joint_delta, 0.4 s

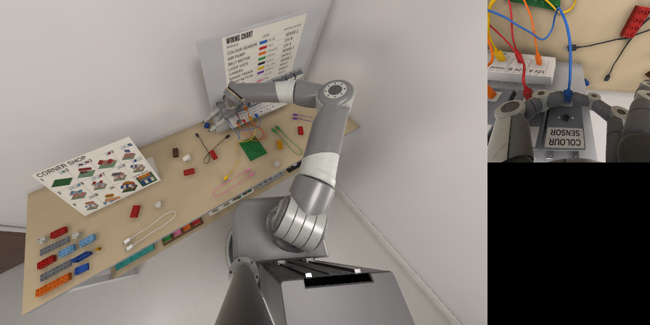R joints 32 74 72 98 -107 58 -66, 710 209 186, 36 22 -91, -51 86 1, 11, tips 0 -20 157, 30 124 158, 0 15 160, -30 127 155. Torso joints 853. Base. Head -4 62. Camera 4 152 924, 47 -3 -88, -7 -100 0

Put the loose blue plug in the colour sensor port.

R538515508550429452570510t500494500i500499501m500505500r500500500 B500500500 E501500
